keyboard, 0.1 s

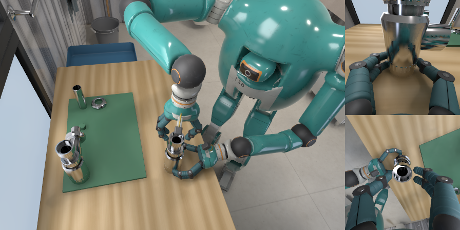R 55 546 373, -1 100 -1, -99 -1 10, 46, tips 0 -31 145, 12 31 146, -12 32 146. L 64 723 376, -95 27 -15, -16 1 99, 54, tips 0 36 145, 12 -36 146, -12 -35 146. Base. Camera 1508, 6 77 63, 100 -7 0

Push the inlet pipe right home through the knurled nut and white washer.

R> r3 x7 thumb 0 2 0 index 0 -2 0 middle 0 -2 0 L> x15
